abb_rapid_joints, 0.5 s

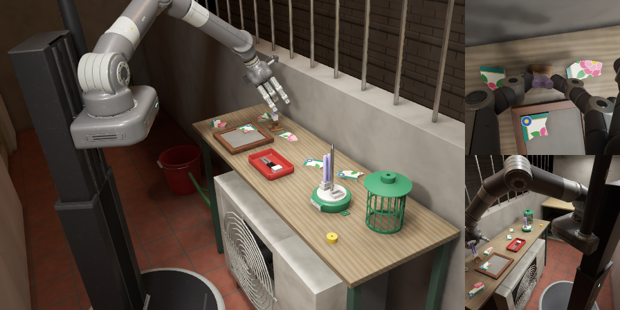R joints -78 65 -38 81 28 30 100, 546 553 150, 41 12 -90, 29 -96 0, 20, tips 0 -23 175, 30 100 174, 0 20 177, -30 107 171. Torso joints 906. Base. Camera 517 -1191 883, -8 86 -50, 99 4 -10
MoveAbsJ [-78.0,64.6,-37.6,80.7,28.0,30.0,100.2], vmax, fine, tool0;
g_MoveTo 20.1;
Set_thumb [0.0,-23.5,175.0];
Set_index [30.3,100.5,174.0];
Set_middle [0.0,19.9,177.3];
Set_ring [-30.3,107.0,170.8];
Set_torso [905.9];
Set_base [0.0,0.0,0.0];

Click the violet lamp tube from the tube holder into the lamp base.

MoveAbsJ [-72.4,54.0,-34.3,86.6,23.3,32.4,86.5], vmax, fine, tool0;
g_MoveTo 5.5;
Set_thumb [0.0,-2.0,165.6];
Set_index [30.3,94.0,175.9];
Set_middle [0.0,-13.9,160.7];
Set_ring [-30.3,103.6,172.7];
Set_base [-0.2,0.0,0.0];
